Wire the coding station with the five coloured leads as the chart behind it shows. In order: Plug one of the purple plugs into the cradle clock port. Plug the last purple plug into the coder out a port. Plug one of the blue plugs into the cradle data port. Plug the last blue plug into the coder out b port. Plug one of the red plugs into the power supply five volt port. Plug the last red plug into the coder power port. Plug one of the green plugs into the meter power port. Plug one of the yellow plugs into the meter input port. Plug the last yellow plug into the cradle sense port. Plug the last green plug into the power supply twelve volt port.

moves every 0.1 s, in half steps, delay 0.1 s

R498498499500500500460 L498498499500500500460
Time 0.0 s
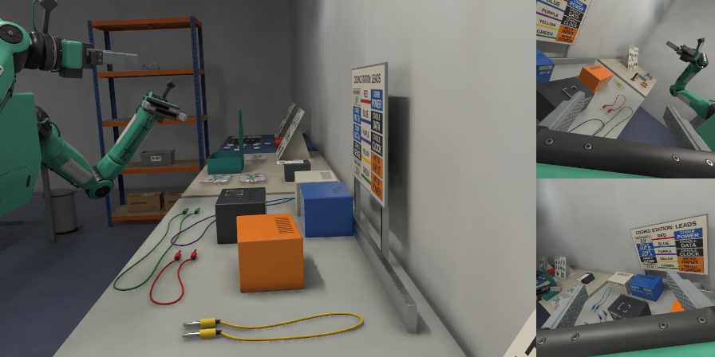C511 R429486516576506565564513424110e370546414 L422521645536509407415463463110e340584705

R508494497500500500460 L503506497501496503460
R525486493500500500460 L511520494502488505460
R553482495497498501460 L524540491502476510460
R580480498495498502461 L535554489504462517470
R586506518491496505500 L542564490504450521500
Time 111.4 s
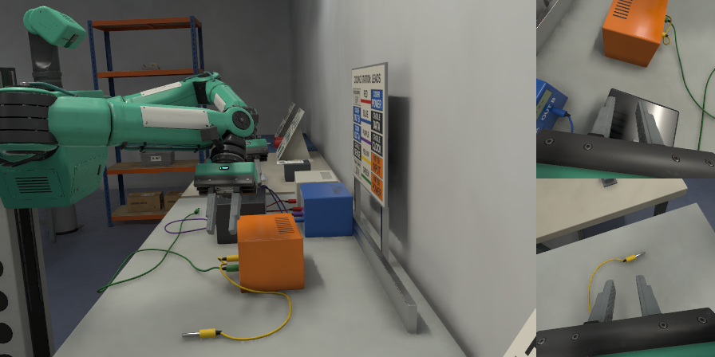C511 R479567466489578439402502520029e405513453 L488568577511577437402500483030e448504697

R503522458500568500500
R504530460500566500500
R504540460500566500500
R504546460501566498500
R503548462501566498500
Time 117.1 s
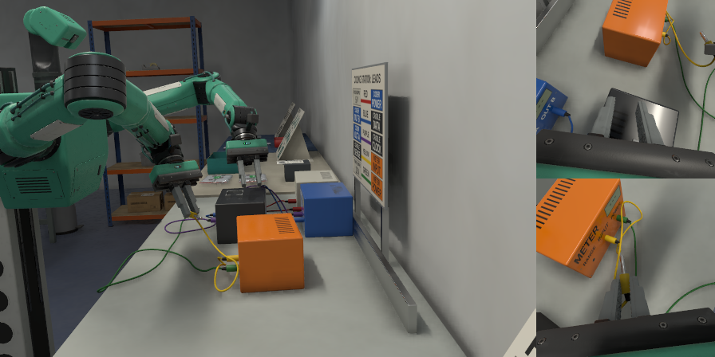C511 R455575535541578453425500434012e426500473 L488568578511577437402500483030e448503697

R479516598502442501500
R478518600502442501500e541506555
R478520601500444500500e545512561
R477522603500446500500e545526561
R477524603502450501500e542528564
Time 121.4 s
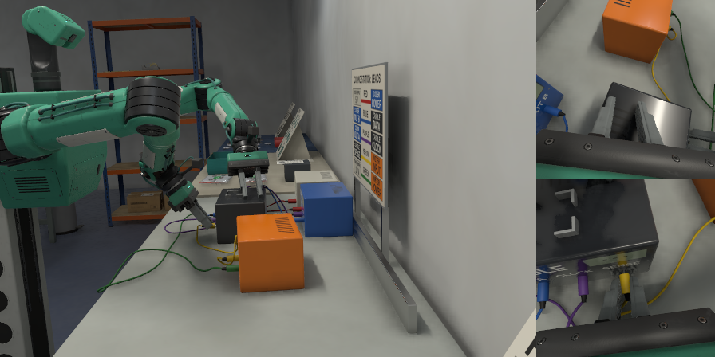C511 R460595580560580500500500400012e445511499 L488577577512575435402500482029e450509696

hold
hold
R506500501
R503500499499500497518
hold
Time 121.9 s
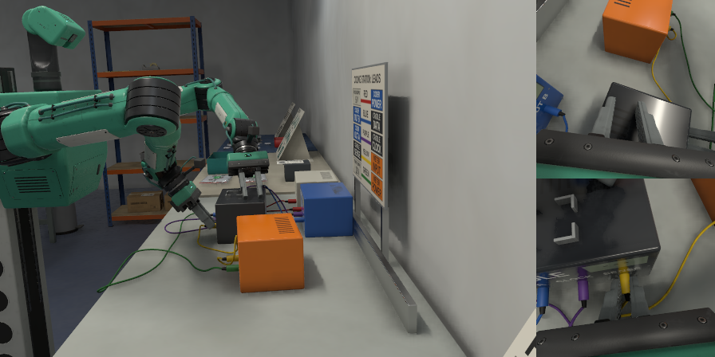C511 R461595580561579500500500400012e445511498 L488577577512575435402500482029e450509696

R500500500
hold
R496496498 L494524499
R492484499 L496504500502500501500
R480466500 L498478499500500500500
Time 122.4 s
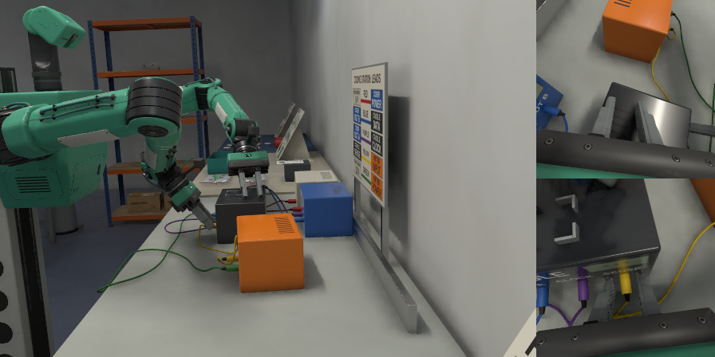C511 R461594580561579500500500400030e446511499 L488577577512575435402500482029e450509696

R471436501e489454495 L498456499
R467410501e482434492 L497444501
R473404501e477434488 L495456502
R487416501e476446485 L497474501
R498440499e480462485 L498488499
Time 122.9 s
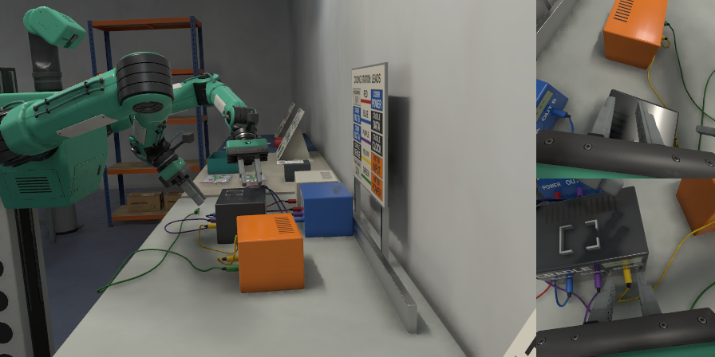C511 R455576580561579500500500400030e442499497 L488567577512575435402500482030e448505698

R500462500e487476490
R499480502
hold
hold
R498500499
hold
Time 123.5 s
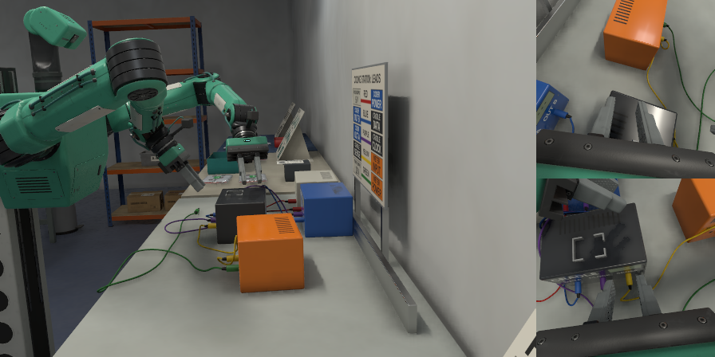C511 R455569580561579500500500400030e439493495 L488566577512575435402500482030e448504698

hold
L498500499
R497500501
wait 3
B500504500
B500515500
B500530500
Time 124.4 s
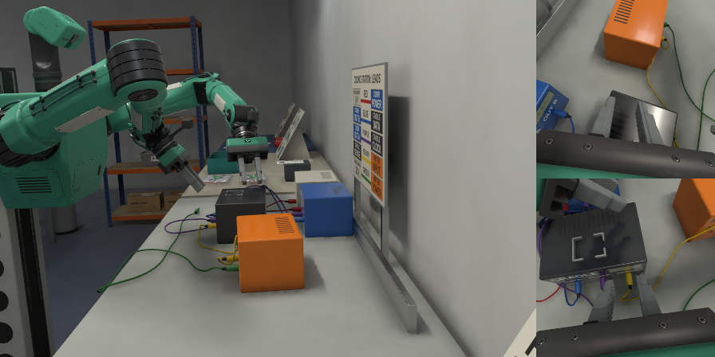C511 R455569581561579500500500400030e439493496 L488567578512575435402500482030e448504698

B501544500
L498498510 B501554501
B501558501
B500556500
B500549500
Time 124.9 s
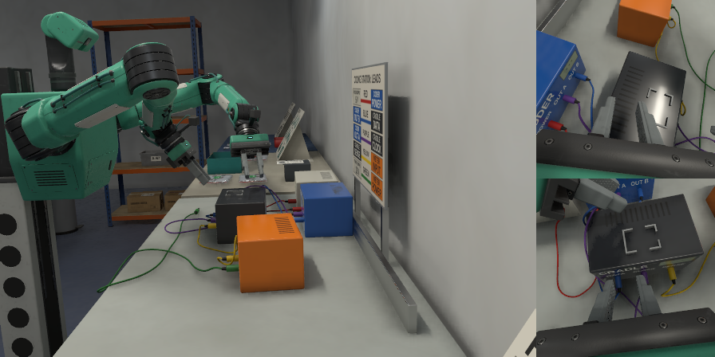C511 R456569607561579500500500400030e440493519 L489567604512575435402500482030e449504721

B500537500
B501522501
hold
hold
hold
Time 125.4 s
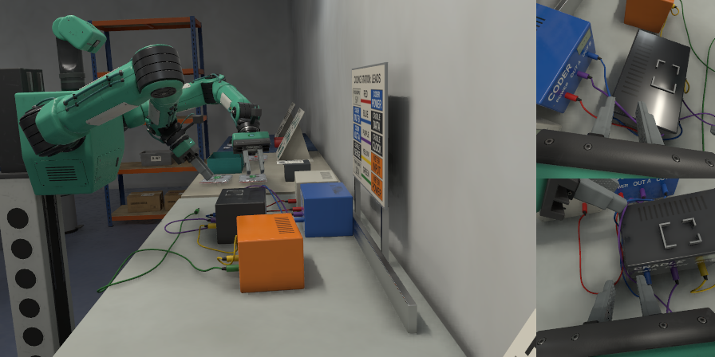C511 R456569621561579500500500400030e440493535 L490567617512575435402500482030e449504737

hold
hold
hold
R498500499
hold
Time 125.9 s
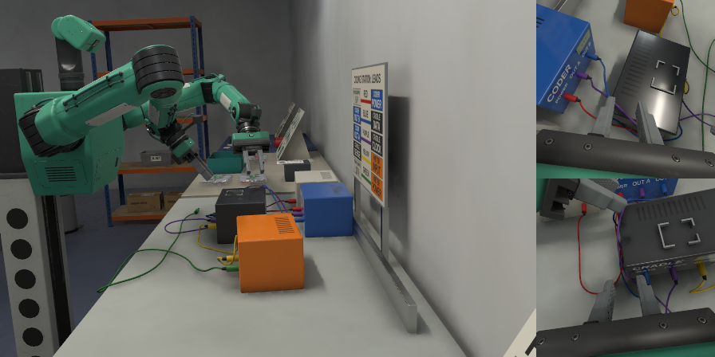C511 R456569620561579500500500400030e440493535 L489567617512575435402500482030e449504737

hold
L497498501
R499498502 L499498502
R517498507 L507498509
R536498518500498500500 L519498521
R554500532500488500500 L539496541
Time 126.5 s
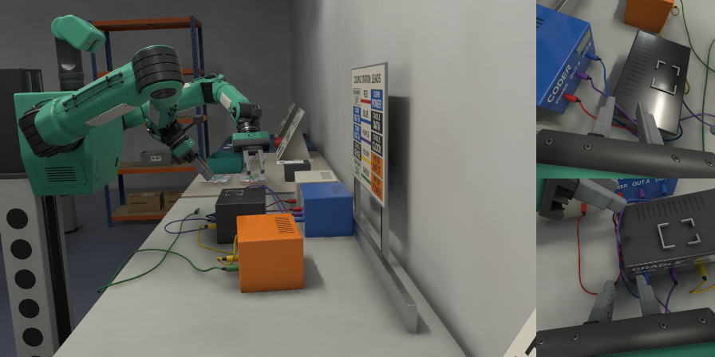C511 R458569620561579500500500400030e440493535 L490567617512575435402500482030e449505737

R557504544501472498500e504512500 L555494559
R527508549503454499500e497514486 L568496573500502500500
R484510547503440499500e491516474 L575494578
R452510545503434497500e489518465 L577494579502502501500
R440512542503432497500e488518467 L578492582
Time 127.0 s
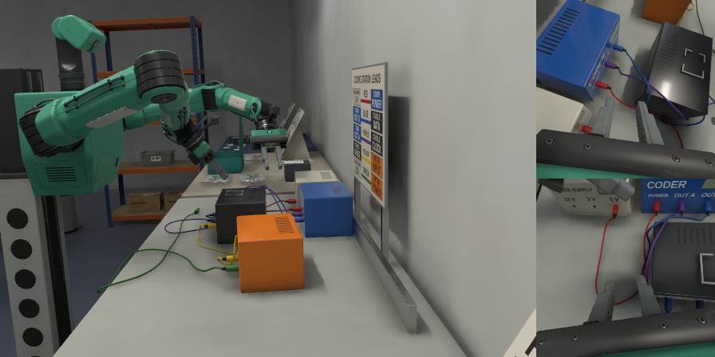C511 R466571631559579518529500404030e441496534 L505566632511575435401500483030e447512745

R436516537503432497500e488516468 L578496582
R436520536503432497500e489514471 L580496583501500498500
R437524534503432499500e492512479 L579496580503502499500
R440530533503432499500e496508489 L579494580
R442540529503432499500e502504501 L576496577
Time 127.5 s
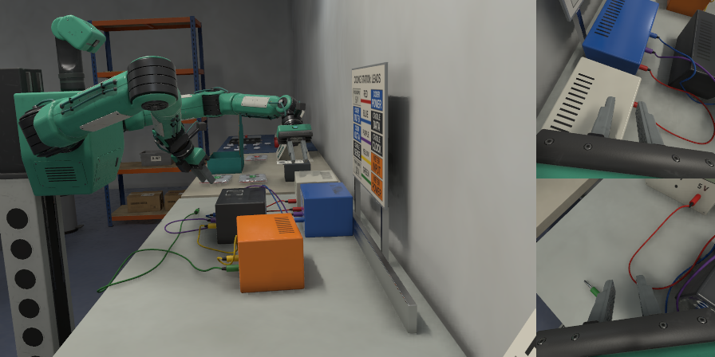C511 R451576641539577550578500438030e438499527 L526565654510576436401500484030e447518747

R447550527503434499500e510496517 L567498571500500500500
R457554525503444499500e518492530 L556506557
R468554519503456499500e520494539 L544516545
R478548515502474501500 L527520529
R487538510502488501500 L513518516
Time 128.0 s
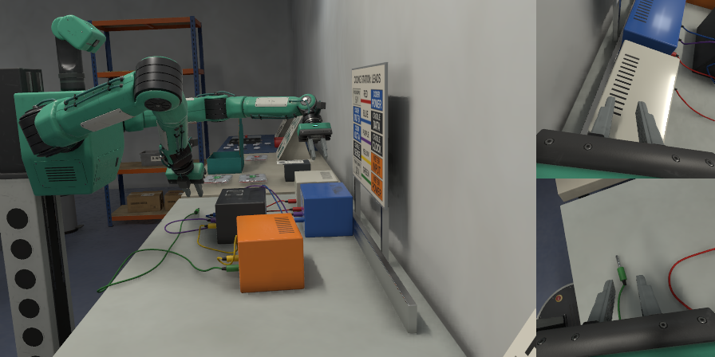C511 R439588648510576565599499486030e441500532 L543566671509576436401500485030e451523740

R494522504 L503510503
L500502500
hold
hold
hold
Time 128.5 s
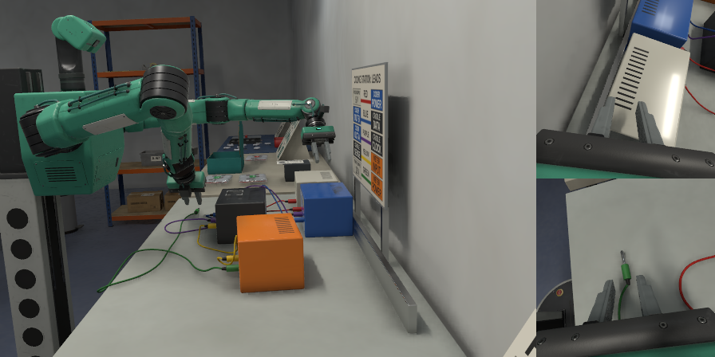C511 R438594649506575566600500491030e443504534 L546569673510576436401500485030e451524738

hold
L496496498
hold
hold
L498496499
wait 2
R498502506
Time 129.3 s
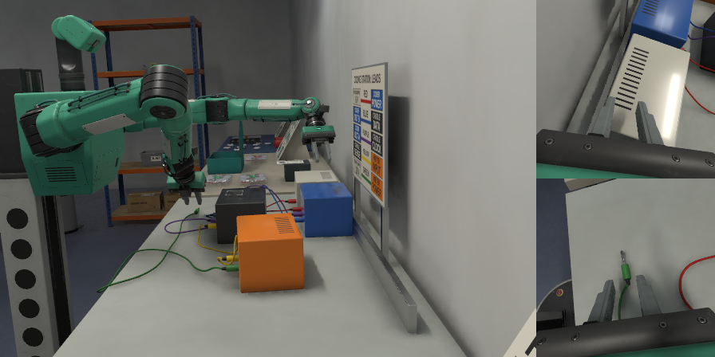C511 R438594649506575565600500491030e443504534 L546569673510576436401500485030e451524738

R499508513498498499500
R501518522498494499500
R503524528500490500500
R500526524
R499526517500496500500
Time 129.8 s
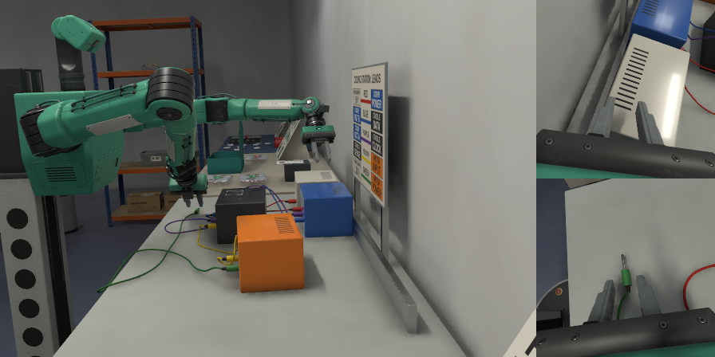C511 R439597653503576565600500495030e446506539 L546569673510576436401500485030e451524738

R496520509 L496498498
R498514506500500500500
R497510503e505506509
R497510501e504504506
R497506501
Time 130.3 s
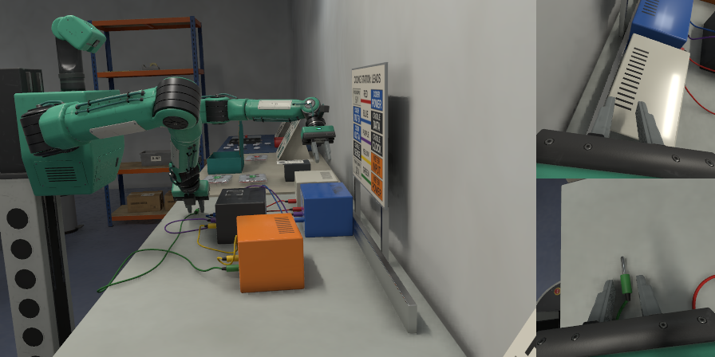C511 R439602656502576565600500496030e448511542 L546569673510576436401500485030e451524738

hold
hold
R498500499500500500470
hold
hold
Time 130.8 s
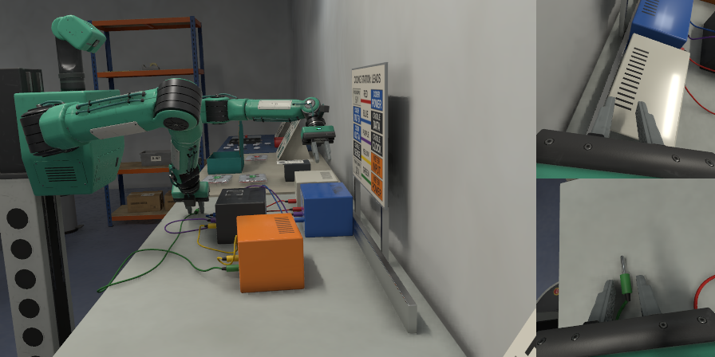C511 R439603656502576565600500496020e449512542 L546569673510576436401500485030e451524738

hold
hold
hold
R499480502
R507458503500504500500
R526440509500518500500
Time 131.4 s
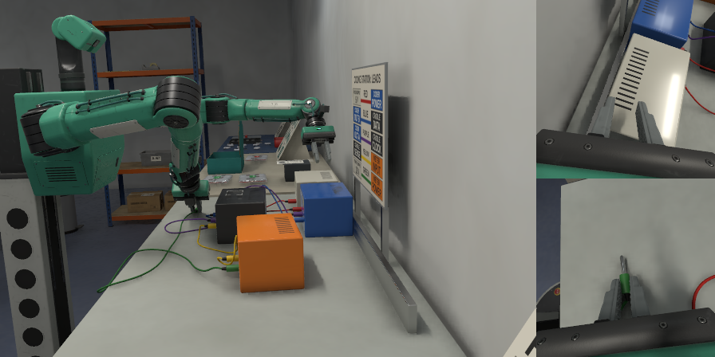C511 R439601656502576565600500496012e448510543 L546569673510576436401500485030e451524738

R547434516500534500500e493478495
R568438523498548499500e501496503
R578448525498554499500e508512517
R583462525501558498500e514522523
R584472523501560498500e518524534
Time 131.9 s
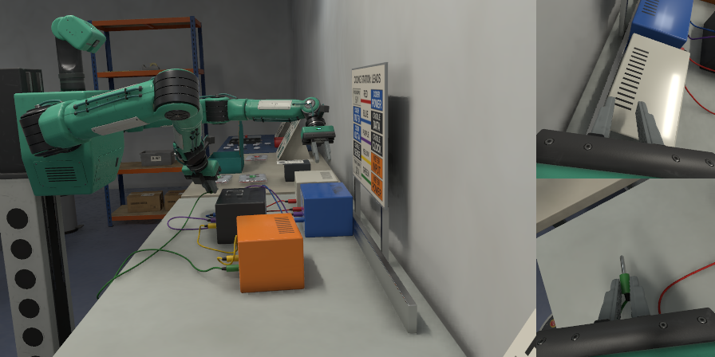C511 R455586661525577559592500461012e448506543 L546569673510576436401500485030e451524738

R582484523501560498500e520526548
R582492523499560497500e522524560
R582496523499560497500e521520572
R580498522499560497500e518516578
R582496523499560497500e516514579
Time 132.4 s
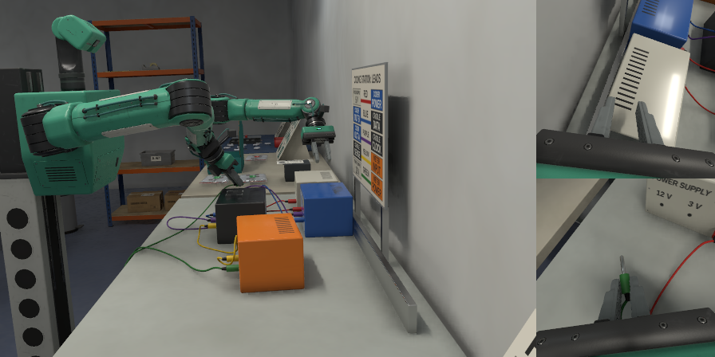C511 R477583667552576538559500419012e453511556 L546569673510576436401500485030e451524738

R583494521501560498500e512514582
R583490521500558500500e508510586
R581490520498554499500
R571496518499544497500
R561506511499536497500
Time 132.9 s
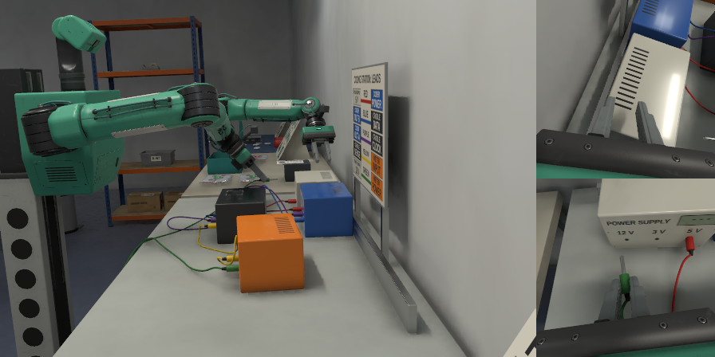C511 R498582673564576507512500401012e455513578 L546569673510576436401500485030e451524738

R544514504501522498500
R530518502500510500500
R513510499
R503502499
R498498499501500498500
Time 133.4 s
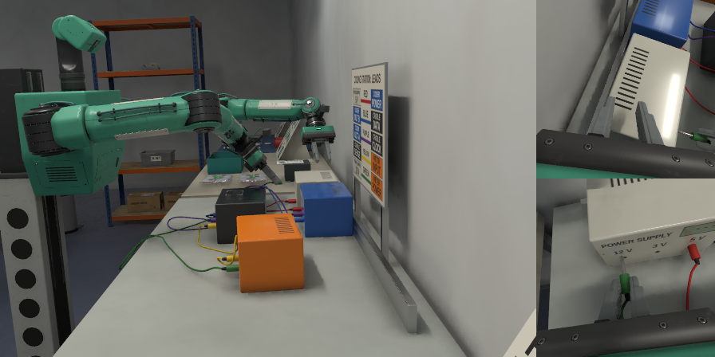C511 R507585675565576498498499400012e455518587 L546569673510576436401500485030e451524738

hold
hold
R499504497 L496508498
R499512497 L494518498502500501500
R502524496 L496526498
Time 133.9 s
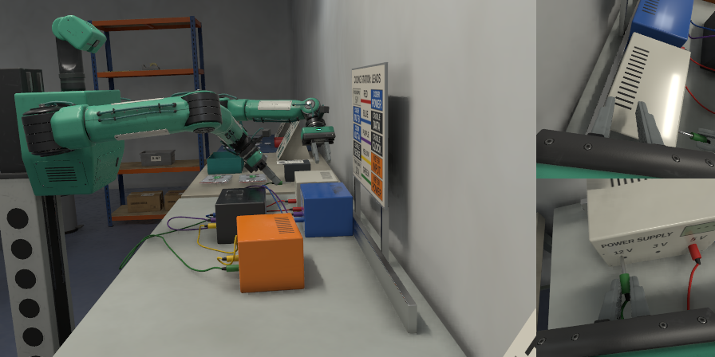C511 R507586675565576498498500400012e455518587 L545570673510576436401500485030e451524738

R502532496 L496528498
R504532495 L496528498
R503526497 L496522498
R502518496 L496516498
R501512498 L494518498
